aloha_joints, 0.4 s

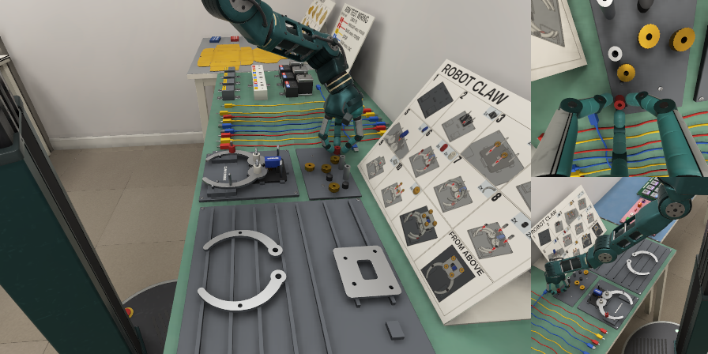R joints 1 37 30 -44 -59 -90, 568 -71 24, 0 0 -100, -36 93 0, 23, tips 0 -20 152, 17 10 152, -17 10 152. Torso joints 811. Base. Camera 17 -581 446, 43 69 -58, 84 -54 -2
[0.012, 0.651, 0.517, -0.773, -1.025, -1.578, 0.16, 0.000, -0.020, 0.152, 0.017, 0.010, 0.152, -0.017, 0.010, 0.152, 0.811, 0.000, 0.000, 0.000]

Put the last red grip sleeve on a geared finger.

[0.012, 0.682, 0.430, -0.800, -0.985, -1.529, 0.16, 0.000, -0.020, 0.153, 0.017, 0.010, 0.153, -0.017, 0.009, 0.152, 0.811, 0.000, 0.000, 0.000]
